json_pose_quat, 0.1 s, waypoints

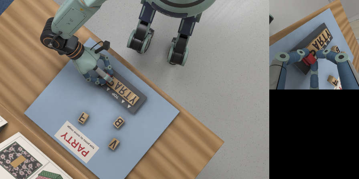R 381 -121 72, 22 69 -69, 96 -2 29, 21, tips 0 -22 146, 12 6 143, -17 10 146. Base. Camera 533 34 1386, -11 -4 -99, -33 95 0
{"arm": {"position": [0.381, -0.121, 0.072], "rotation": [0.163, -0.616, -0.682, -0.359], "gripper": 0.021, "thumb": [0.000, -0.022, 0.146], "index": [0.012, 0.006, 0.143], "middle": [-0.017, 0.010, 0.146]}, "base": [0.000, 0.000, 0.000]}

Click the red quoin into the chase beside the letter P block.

{"arm": {"position": [0.381, -0.119, 0.066], "rotation": [0.159, -0.611, -0.686, -0.362], "gripper": 0.005, "thumb": [0.000, -0.015, 0.144], "middle": [-0.013, 0.005, 0.143]}}
